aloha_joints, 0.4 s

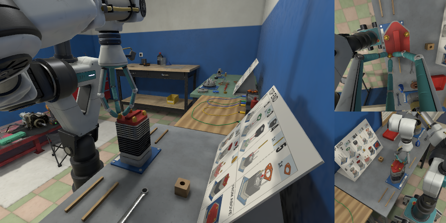R joints 115 31 -74 129 -61 99 -37, 268 -44 194, 0 0 -100, 76 -65 0, 18, tips 0 -16 199, 13 7 199, -13 8 199. Torso joints 261. Camera 612 -451 392, -37 86 -36, 92 39 -2
[2.016, 0.538, -1.294, 2.257, -1.067, 1.720, -0.640, 0.10, 0.000, -0.016, 0.199, 0.013, 0.007, 0.199, -0.013, 0.008, 0.199, 0.261]

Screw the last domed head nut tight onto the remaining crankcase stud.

[1.941, 0.508, -1.227, 2.265, -1.100, 1.774, -1.417, 0.10, 0.000, -0.016, 0.199, 0.013, 0.007, 0.199, -0.013, 0.008, 0.199, 0.258]
